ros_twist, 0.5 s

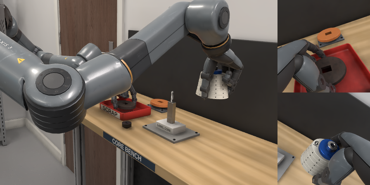R 675 -224 1027, -5 16 -99, 93 36 1, 59, tips 17 10 124, 27 87 125, 6 84 125, -14 43 56. L 517 151 891, 12 -32 -94, -88 -47 5, 44, tips 16 -5 124, 27 -86 125, 6 -45 64, -14 -43 57. Base. Camera 288 -868 1210, 26 93 -25, 96 -26 2

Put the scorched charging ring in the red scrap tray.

right_twist: {linear: {x: 0.000, y: 0.000, z: 0.000}, angular: {x: 0.00, y: 0.00, z: 0.00}}
right_gripper: {position: 0.045}
right_thumb: {thumb_x: 0.000, thumb_y: 0.000, thumb_z: 0.000}
right_index: {index_x: 0.000, index_y: 0.000, index_z: 0.000}
right_middle: {middle_x: 0.000, middle_y: 0.000, middle_z: 0.000}
right_ring: {ring_x: 0.000, ring_y: 0.000, ring_z: 0.000}
left_twist: {linear: {x: -0.001, y: -0.001, z: -0.024}, angular: {x: 0.00, y: 0.00, z: 0.00}}
left_gripper: {position: 0.029}
left_thumb: {thumb_x: 0.000, thumb_y: 0.000, thumb_z: 0.000}
left_index: {index_x: 0.000, index_y: 0.000, index_z: 0.000}
left_middle: {middle_x: 0.000, middle_y: 0.000, middle_z: 0.000}
left_ring: {ring_x: 0.000, ring_y: 0.000, ring_z: 0.000}
cmd_vel: {linear: {x: 0.000, y: 0.000}, angular: {z: 0.000}}
